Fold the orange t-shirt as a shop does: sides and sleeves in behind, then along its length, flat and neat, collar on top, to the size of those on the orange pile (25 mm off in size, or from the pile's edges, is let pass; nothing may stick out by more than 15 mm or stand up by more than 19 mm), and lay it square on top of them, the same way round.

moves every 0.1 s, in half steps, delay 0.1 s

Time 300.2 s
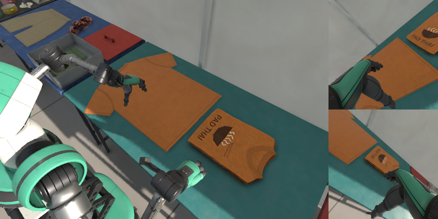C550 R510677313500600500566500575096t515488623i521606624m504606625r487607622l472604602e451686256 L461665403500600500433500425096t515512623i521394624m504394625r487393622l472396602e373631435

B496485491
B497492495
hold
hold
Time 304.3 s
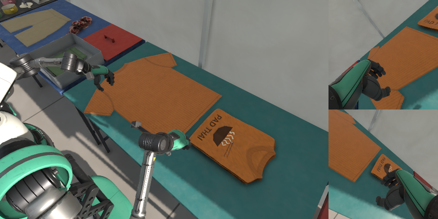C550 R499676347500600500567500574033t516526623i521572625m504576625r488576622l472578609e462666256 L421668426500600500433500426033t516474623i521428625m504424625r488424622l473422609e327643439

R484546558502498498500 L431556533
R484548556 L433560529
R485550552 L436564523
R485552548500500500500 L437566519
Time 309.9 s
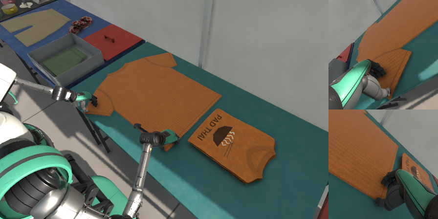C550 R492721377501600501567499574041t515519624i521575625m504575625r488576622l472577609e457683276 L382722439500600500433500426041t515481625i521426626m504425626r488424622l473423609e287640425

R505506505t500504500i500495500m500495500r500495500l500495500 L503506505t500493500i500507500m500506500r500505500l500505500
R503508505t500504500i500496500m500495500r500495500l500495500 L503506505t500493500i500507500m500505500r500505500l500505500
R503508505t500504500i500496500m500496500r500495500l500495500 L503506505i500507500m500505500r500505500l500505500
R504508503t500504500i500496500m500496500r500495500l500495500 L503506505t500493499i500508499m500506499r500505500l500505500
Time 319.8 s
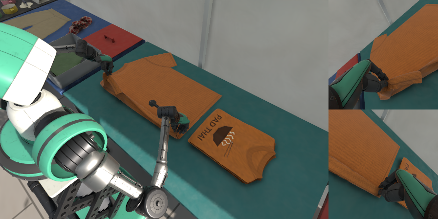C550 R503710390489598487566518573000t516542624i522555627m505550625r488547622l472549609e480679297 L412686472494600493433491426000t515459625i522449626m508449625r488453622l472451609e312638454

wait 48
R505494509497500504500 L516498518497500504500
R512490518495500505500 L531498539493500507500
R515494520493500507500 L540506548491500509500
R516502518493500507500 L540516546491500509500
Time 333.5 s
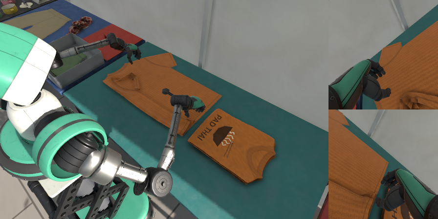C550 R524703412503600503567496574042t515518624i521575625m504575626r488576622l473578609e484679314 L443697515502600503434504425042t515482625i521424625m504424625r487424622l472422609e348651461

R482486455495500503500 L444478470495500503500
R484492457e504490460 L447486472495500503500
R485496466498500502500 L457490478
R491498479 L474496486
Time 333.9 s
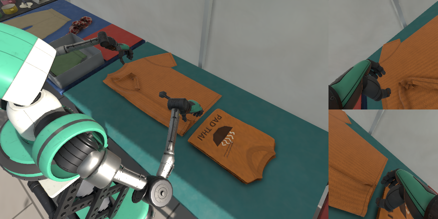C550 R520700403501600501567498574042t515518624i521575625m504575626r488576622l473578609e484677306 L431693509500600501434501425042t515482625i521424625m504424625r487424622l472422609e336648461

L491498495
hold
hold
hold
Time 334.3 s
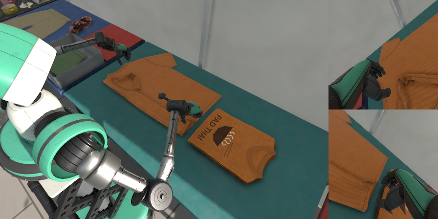C550 R519700401501600501567499574042t515518624i521575625m504575626r488576622l473578609e484677303 L429693508500600501433501425042t515482625i521424625m504424625r487424622l472422609e332648460

L499502494500494500500t500503500i500497500m500497500r500497500l500497500
L500504488500486500500t500508500i500493500m500493500r500492500l500493500
L501510482500480500500l500493500
L503512480500476500500t500505500
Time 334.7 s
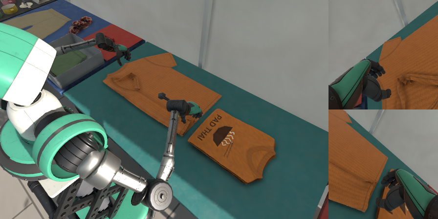C550 R519700401501600501567499574042t515518624i521575625m504575626r488576622l473578609e484677303 L429693507500600501438501421051t515486625i521420625m504420625r487420622l472417609e332648460

L503514476500472500500
L502516474500470500500e512506500
L502520474500468500500e516508500
L502522474500466500500e520512501
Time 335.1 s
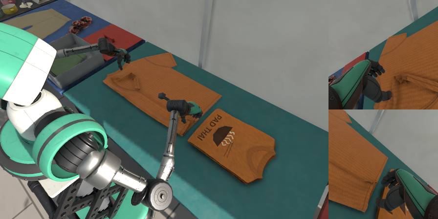C550 R519700401501600501567499574042t515518624i521575625m504575626r488576622l473578609e484677303 L429696502500600501455501411057t515489625i521418625m504418625r487417622l472415609e334650460

L502526470500464502500
L502526472500464502500
L502526472500464500500
L500528474500466500500
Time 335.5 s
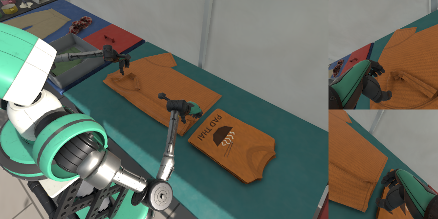C550 R519700401501600501567499574042t515518624i521575625m504575626r488576622l473578609e484677303 L430702497500600500479500402057t515489625i521418625m504417625r487417622l472415609e338653460

L500528474500468500500
L501530476500468500500
L501528478500470500500
L501528480500474500500
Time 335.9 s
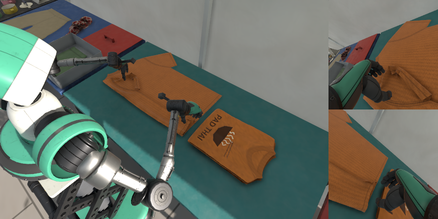C550 R519700401501600501567499574042t515518624i521575625m504575626r488576622l473578609e484677303 L430708491500600500502500400057t515489625i521418625m504417625r487417622l472415609e343658458

L500524484500478502500
L500520486500482500500
L499510492500490500500
hold
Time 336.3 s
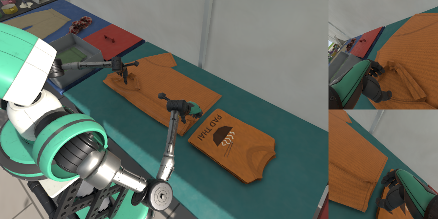C550 R519700401501600501567499574042t515518624i521575625m504575626r488576622l473578609e484677303 L430712488500600500517500401057t515489625i521418625m504417625r487417622l472415609e348661457

L500500500
hold
hold
L502514500
L502526500500498500500
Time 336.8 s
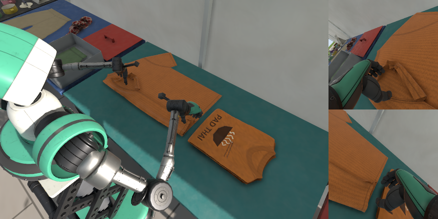C550 R519700401501600501567499574042t515518624i521575625m504575626r488576622l473578609e484677303 L430712488500600500517500401057t515489625i521418625m504417625r487417622l472415609e348662457

L504532501e506504497
L506524501
L508516503
L510514503
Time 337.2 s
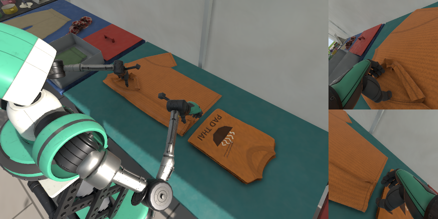C550 R519700401501600501567499574042t515518624i521575625m504575626r488576622l473578609e484677303 L431718488500600500518500402057t515489625i521418625m504417625r487417622l472415609e350663456

L513508508
L518502513
L522500515
L522500517
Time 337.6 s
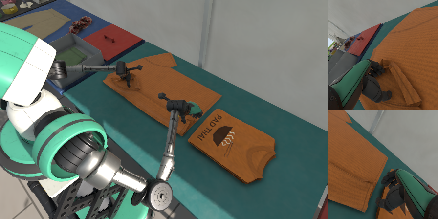C550 R519700401501600501567499574042t515518624i521575625m504575626r488576622l473578609e484677303 L433720490499600500518500402057t515489625i521418625m504417625r487417622l472415609e353663456

L520498515
L520498515
L520498515
L520500515
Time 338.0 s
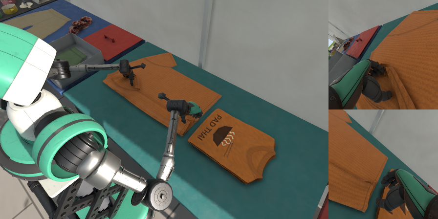C550 R519700401501600501567499574042t515518624i521575625m504575626r488576622l473578609e484677303 L438720493499600500518500402057t515489625i521418625m504417625r487417622l472415609e357663455

L520500515
L520500515
L520498515
L520498515
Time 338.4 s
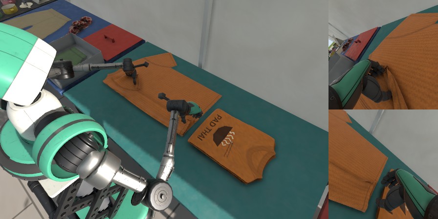C550 R519700401501600501567499574042t515518624i521575625m504575626r488576622l473578609e484677303 L442720496499600500518500402057t515489625i521418625m504417625r487417622l472415609e362663455

L520500515
L518500515
L513498508
L506498503
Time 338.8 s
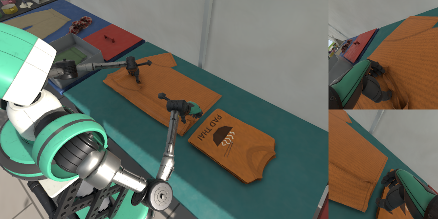C550 R519700401501600501567499574042t515518624i521575625m504575626r488576622l473578609e484677303 L446720499499600500518500402057t515489625i521418625m504417625r487417622l472415609e367663454

hold
hold
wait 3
L517498494498500498500
L536496491
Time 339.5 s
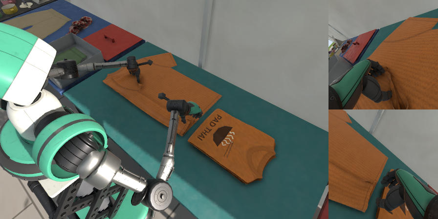C550 R519700401501600501567499574042t515518624i521575625m504575626r488576622l473578609e484677303 L447720500500600500518500402057t515489625i521418625m504417625r487417622l472415609e368662454

L548494487
L549496485
L549498485
L547498484e547486484
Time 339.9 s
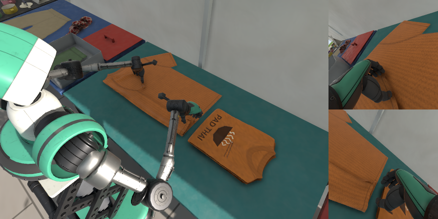C550 R519700401501600501567499574042t515518624i521575625m504575626r488576622l473578609e484677303 L455719497500600499518499402057t515489625i521418625m504417625r487417622l472415609e376662451

L538492489502504500500
L529486494502510500500
L521476497500514500500
L514470498500514498500
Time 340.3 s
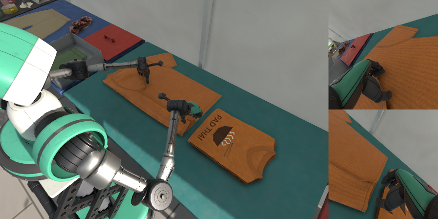C550 R519700401501600501567499574042t515518624i521575625m504575626r488576622l473578609e484677303 L463718495500600500515500401057t515489625i521418625m504417625r487417622l472415609e383659449

L508468499500516498500
L502470498500516500500
L500472500500516500500
L498476502500516500500
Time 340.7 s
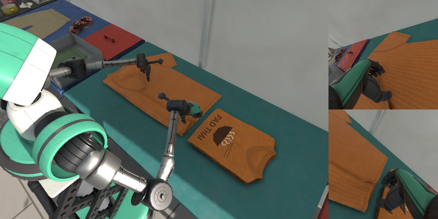C550 R519700401501600501567499574042t515518624i521575625m504575626r488576622l473578609e484677303 L465712494501600500504500400057t515489625i521418625m504417625r487417622l472415609e382658451

L495478503500518500500
L492478503500516500500
L489478505500516500500
L487480504500516500500
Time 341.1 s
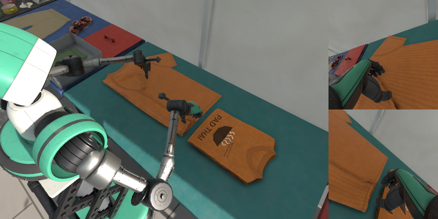C550 R519700401501600501567499574042t515518624i521575625m504575626r488576622l473578609e484677303 L464707495500600500492500400057t515489625i521418625m504417625r487417622l472415609e377657453

L485480506500516500500
L485480506498516500500
L483480508498516500500
L479482509500516500500
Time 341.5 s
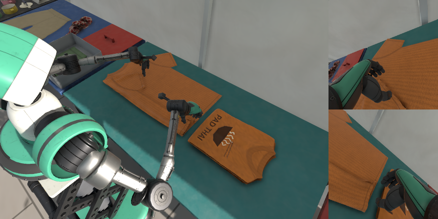C550 R519700401501600501567499574042t515518624i521575625m504575626r488576622l473578609e484677303 L462703496501600500481500402057t515489625i521418625m504417625r487417622l472415609e371656456

L477484509500518500500
L474484511500518500500
L472484512500516500500
L470484514500516500500
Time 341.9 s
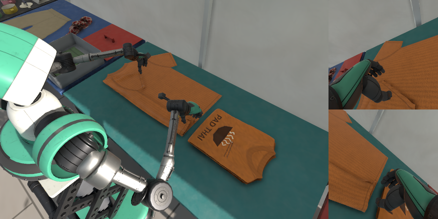C550 R519700401501600501567499574042t515518624i521575625m504575626r488576622l473578609e484677303 L457700498500600500469500405057t515489625i521418625m504417625r487417622l472415609e364655458

L466486515500516500500
L461486517500516500500e452486509
L459490517498516500500e450484509
L457490518498516500500
